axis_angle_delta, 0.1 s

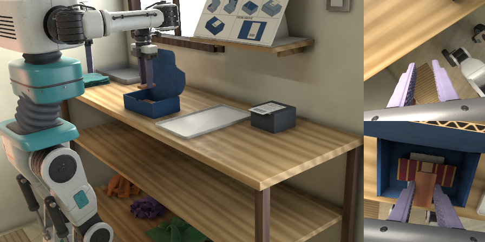R 454 -20 916, 0 1 -100, -3 -100 -1, 35. L 346 246 967, -3 0 -100, -50 -87 1, 32. Base. Camera -541 -1432 1350, 60 73 -33, 75 -65 -6

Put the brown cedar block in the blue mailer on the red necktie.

right position: 1.3 -0.1 -2.9; rotation: 0.21 -0.96 0.16 0.1; gripper: 3.1
left position: 0.0 0.0 0.0
base: 0.0 0.0 0.0
